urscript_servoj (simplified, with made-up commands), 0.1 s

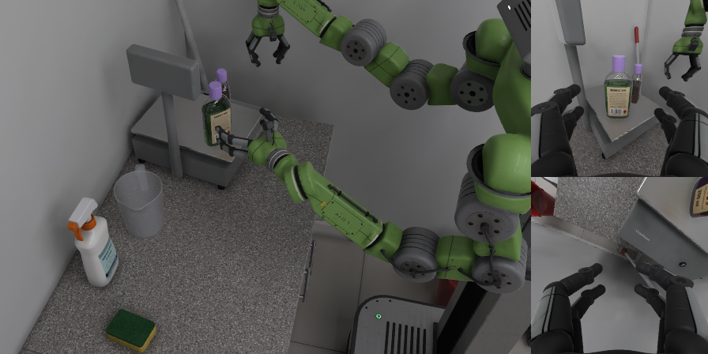R joints 20 64 37 12 119 149 74, 649 -407 200, 0 0 -100, 91 41 0, 46, tips 18 -31 146, 18 31 146, -18 30 146, -18 -30 146. L joints -9 -25 81 64 64 -57 64, 630 -36 249, 72 -69 -10, -69 -72 0, 111, tips 19 64 146, 18 -63 147, -18 -63 147, -18 63 147. Torso joints 697. Camera 368 967 1178, 13 -67 -73, -98 -22 2
right: servoj([0.3545, 1.1120, 0.6513, 0.2133, 2.0763, 2.6051, 1.2929])
right: rq_move(162)
right: set_thumb([0.018, -0.031, 0.146])
right: set_index([0.018, 0.031, 0.146])
right: set_middle([-0.018, 0.030, 0.146])
right: set_ring([-0.018, -0.030, 0.146])
left: servoj([-0.1595, -0.4308, 1.4089, 1.1137, 1.1190, -0.9954, 1.1158])
left: rq_move(30)
left: set_thumb([0.019, 0.064, 0.146])
left: set_index([0.018, -0.063, 0.147])
left: set_middle([-0.018, -0.063, 0.147])
left: set_ring([-0.018, 0.063, 0.147])
set_torso([0.697])

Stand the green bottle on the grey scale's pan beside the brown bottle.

right: servoj([0.3540, 1.1122, 0.6497, 0.2150, 2.0768, 2.6038, 1.2941])
right: rq_move(163)
right: set_ring([-0.018, -0.030, 0.147])
left: servoj([-0.1443, -0.4529, 1.4211, 1.1348, 1.1358, -1.0177, 1.1202])
left: rq_move(31)
left: set_thumb([0.019, 0.063, 0.146])
left: set_middle([-0.018, -0.064, 0.147])
left: set_ring([-0.018, 0.064, 0.147])
